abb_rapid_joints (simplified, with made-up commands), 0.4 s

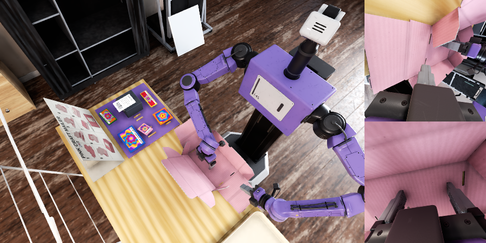R joints 61 25 93 96 -86 -101 103, 437 -34 815, 0 0 -100, 0 -100 0, 94. L joints 67 78 79 112 -33 -50 11, 395 204 867, 2 -78 -63, 0 -63 78, 0. Torso joints 788. Base. Camera 820 219 2000, -32 -38 -87, -79 61 2
T_ROB_R: MoveAbsJ [61.0,24.9,93.3,96.1,-85.7,-101.1,103.3], v10, fine, tool0;
T_ROB_R: g_MoveTo 94.0;
T_ROB_L: MoveAbsJ [67.2,78.2,79.5,111.7,-32.9,-49.8,10.8], v10, fine, tool0;
T_ROB_L: g_MoveTo 0.0;
Set_torso [787.7];
Set_base [0.0,0.0,0.0];

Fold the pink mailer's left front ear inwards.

T_ROB_R: MoveAbsJ [60.2,24.8,93.2,95.0,-86.4,-99.9,102.3], v20, fine, tool0;
T_ROB_L: MoveAbsJ [63.2,94.0,71.4,129.2,-46.8,-40.8,7.5], v300, fine, tool0;
